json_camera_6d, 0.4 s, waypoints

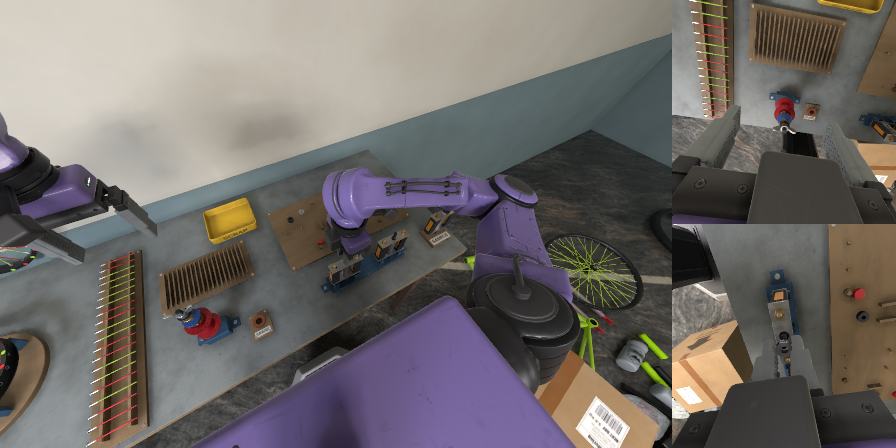R 24 73 533, 0 58 81, -48 -71 51, 18. L -357 26 359, 0 58 82, 89 -37 26, 94. Base. Head -27 55. Camera 620, 0 -58 -82
{"right": {"position": [0.024, 0.073, 0.533], "rotation": [-0.878, 0.390, -0.278, -0.480, -0.714, 0.510], "gripper": 0.018}, "left": {"position": [-0.357, 0.026, 0.359], "rotation": [-0.452, -0.727, 0.516, 0.892, -0.369, 0.262], "gripper": 0.094}, "base": [0.000, 0.000, 0.000], "head": [-0.470, 0.953]}

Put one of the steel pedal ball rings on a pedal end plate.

{"right": {"position": [0.024, 0.075, 0.536], "rotation": [-0.878, 0.391, -0.278, -0.479, -0.715, 0.509], "gripper": 0.010}, "left": {"position": [-0.357, 0.026, 0.359], "rotation": [-0.452, -0.727, 0.516, 0.892, -0.369, 0.262], "gripper": 0.094}, "base": [0.000, 0.000, 0.000], "head": [-0.470, 0.953]}
